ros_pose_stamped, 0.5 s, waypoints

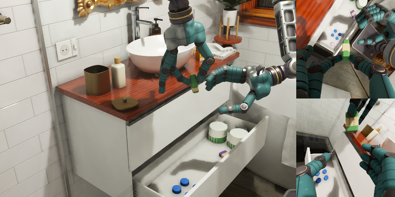R 579 168 508, 62 73 -27, 73 -42 54, 111, tips 0 -71 232, 37 68 235, 0 68 235, -37 67 235. L 618 311 630, -12 -18 -98, -78 -59 21, 21, tips 0 27 231, 37 -125 232, 0 -23 234, -37 -125 232. Camera -2 1294 1104, 59 -68 -44, -76 -65 -3
right_pose: {position: {x: 0.5788, y: 0.1680, z: 0.5083}, orientation: {x: -0.595, y: -0.531, z: -0.598, w: 0.081}}
right_gripper: {position: 0.1112}
right_thumb: {thumb_x: 0.0000, thumb_y: -0.0711, thumb_z: 0.2319}
right_index: {index_x: 0.0368, index_y: 0.0679, index_z: 0.2348}
right_middle: {middle_x: 0.0000, middle_y: 0.0684, middle_z: 0.2349}
right_ring: {ring_x: -0.0368, ring_y: 0.0672, ring_z: 0.2346}
left_pose: {position: {x: 0.6183, y: 0.3114, z: 0.6300}, orientation: {x: 0.891, y: -0.440, z: -0.014, w: 0.109}}
left_gripper: {position: 0.0214}
left_thumb: {thumb_x: 0.0000, thumb_y: 0.0271, thumb_z: 0.2312}
left_index: {index_x: 0.0368, index_y: -0.1246, index_z: 0.2320}
left_middle: {middle_x: 0.0000, middle_y: -0.0226, middle_z: 0.2339}
left_ring: {ring_x: -0.0368, ring_y: -0.1252, ring_z: 0.2320}

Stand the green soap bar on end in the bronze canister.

right_pose: {position: {x: 0.6345, y: 0.0823, z: 0.3765}, orientation: {x: -0.570, y: -0.723, z: -0.387, w: 0.055}}
right_gripper: {position: 0.1106}
right_thumb: {thumb_x: 0.0000, thumb_y: -0.0713, thumb_z: 0.2319}
right_index: {index_x: 0.0369, index_y: 0.0683, index_z: 0.2349}
right_middle: {middle_x: 0.0000, middle_y: 0.0680, middle_z: 0.2349}
right_ring: {ring_x: -0.0369, ring_y: 0.0676, ring_z: 0.2346}
left_pose: {position: {x: 0.7461, y: 0.3456, z: 0.7360}, orientation: {x: 0.756, y: -0.650, z: -0.071, w: -0.040}}
left_gripper: {position: 0.0069}
left_thumb: {thumb_x: 0.0000, thumb_y: 0.0167, thumb_z: 0.2278}
left_index: {index_x: 0.0369, index_y: -0.1242, index_z: 0.2322}
left_middle: {middle_x: 0.0000, middle_y: -0.0054, middle_z: 0.2274}
left_ring: {ring_x: -0.0369, ring_y: -0.1251, ring_z: 0.2320}
